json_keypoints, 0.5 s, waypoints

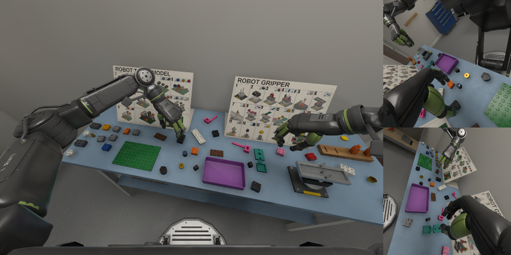R 342 -302 1042, 1 0 -100, 64 77 0, 18, tips 15 31 124, 24 63 125, 6 63 125, -10 40 66, -21 39 59. L 469 86 963, 0 0 -100, 55 84 0, 65, tips 15 -7 124, 24 -87 126, 6 -87 125, -10 -40 66, -21 -39 59. Base. Head 0 49. Camera 102 1 1401, 66 0 -75, 0 -100 0
{"right": {"points": [341.4, -302.3, 1162.5, 330.4, -316.9, 1042.4, 354.5, -288.1, 1042.6], "thumb": [15.0, 30.5, 124.1], "index": [23.5, 63.1, 125.3], "middle": [6.1, 63.1, 125.3], "ring": [-9.7, 40.3, 66.1], "little": [-21.3, 39.0, 59.4]}, "left": {"points": [469.0, 86.3, 1083.4, 492.2, 121.2, 963.3, 445.8, 50.3, 963.6], "thumb": [15.2, -6.9, 124.4], "index": [24.1, -86.6, 125.6], "middle": [6.4, -86.6, 125.3], "ring": [-9.8, -40.3, 65.7], "little": [-21.1, -39.0, 59.3]}, "base": [0.0, 0.0, 0.000], "head": [0.000, 0.851]}

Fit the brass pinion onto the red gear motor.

{"right": {"points": [341.1, -302.5, 1162.5, 330.1, -317.1, 1042.4, 354.2, -288.3, 1042.5], "thumb": [15.0, 30.3, 124.9], "index": [23.5, 62.5, 125.5], "middle": [6.1, 63.3, 125.3], "ring": [-9.7, 40.4, 66.1], "little": [-20.7, 39.1, 58.9]}, "left": {"points": [468.8, 86.1, 1083.6, 491.9, 120.8, 963.4, 445.7, 50.2, 963.7], "index": [24.1, -86.5, 125.6], "middle": [6.4, -86.4, 125.3], "ring": [-9.9, -40.4, 65.7], "little": [-20.9, -38.9, 59.2]}, "base": [-0.6, 18.5, 0.074], "head": [-0.002, 0.850]}
